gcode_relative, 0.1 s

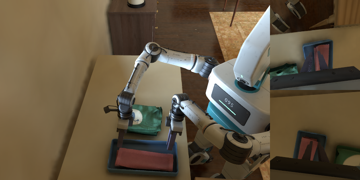R 612 -190 824, 31 16 -94, -48 -82 -30, 22. L 407 -54 825, 28 19 -94, 49 82 31, 24. Base. Camera 778 371 1790, -30 -63 -72, -88 47 -5

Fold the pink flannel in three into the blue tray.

T1 G91 G1 X0.0 Y-0.2 Z8.0 A-0.7 B0.5 C-0.2 S22.0
T2 G91 G1 X-0.5 Y0.1 Z8.1 A-0.8 B0.5 C-0.3 S23.8
